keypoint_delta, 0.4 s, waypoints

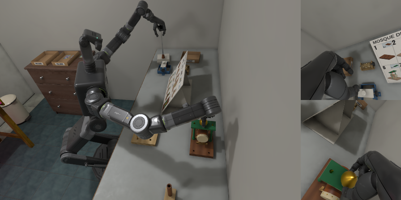R 189 748 651, -3 100 -5, 24 5 97, 21, tips 14 21 124, 15 70 125, 7 45 63, -10 43 56, -22 42 51. L 9 542 1337, 0 100 0, -98 0 -20, 16, tips 15 -25 124, 15 -69 126, 6 -43 74, -10 -40 66, -21 -39 60. Base. Camera 925, -8 66 75, 99 12 0

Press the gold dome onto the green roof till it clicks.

R500495500504502515497500486t502521494i503479494m500500500r500499500l501499501 L500500500495500499504500501t500499500i499501500m500499500r500500500l500500500 B500500500
